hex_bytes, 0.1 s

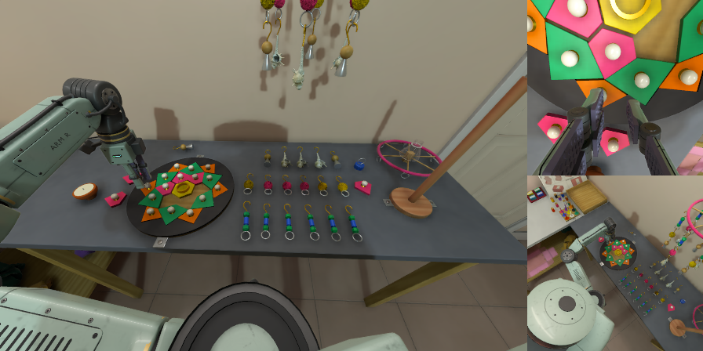R -379 389 376, -8 100 -3, 27 -1 -96, 25. Base. Head -13 45. Camera 462, 0 70 71, 100 0 0

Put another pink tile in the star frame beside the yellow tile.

752711811806836822CAD800800800800800
